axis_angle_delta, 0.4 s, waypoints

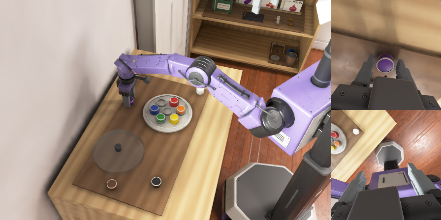R 359 5 450, 0 0 -100, 0 -100 0, 94. L 603 496 33, 0 0 -100, 59 -80 0, 50. Base. Camera -292 965 1096, 53 -40 -75, -60 -80 0

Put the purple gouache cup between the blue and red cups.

right position: 0.0 0.0 0.0
left position: 0.0 0.0 0.0; gripper: 3.2
base: 0.0 0.0 0.0
